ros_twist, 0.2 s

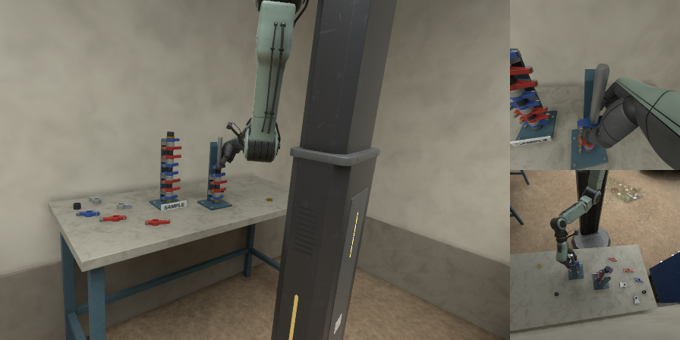R 533 -347 936, 30 36 -88, 77 -64 1, 22, tips 20 27 149, 20 82 150, 9 53 79, -13 50 69. Base. Camera -320 626 1205, 54 -81 -21, -82 -57 9

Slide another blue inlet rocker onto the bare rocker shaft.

twist: {linear: {x: 0.000, y: 0.000, z: 0.000}, angular: {x: 0.00, y: 0.00, z: 0.00}}
gripper: {position: 0.025}
thumb: {thumb_x: -0.004, thumb_y: 0.009, thumb_z: 0.000}
index: {index_x: 0.000, index_y: 0.000, index_z: 0.000}
middle: {middle_x: 0.000, middle_y: -0.003, middle_z: 0.013}
ring: {ring_x: 0.000, ring_y: -0.002, ring_z: 0.024}
cmd_vel: {linear: {x: 0.000, y: 0.000}, angular: {z: 0.00}}
